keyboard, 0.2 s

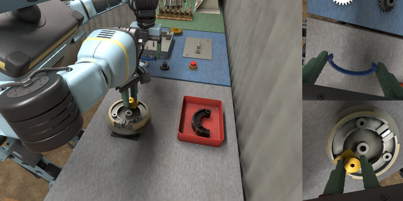R -64 459 528, 0 100 -1, -62 0 -78, 26. L -16 417 754, 0 100 0, 98 0 -21, 86. Base. Camera 548, 1 66 75, 100 -1 0

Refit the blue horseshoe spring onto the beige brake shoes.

R> e2 x9 L> x6
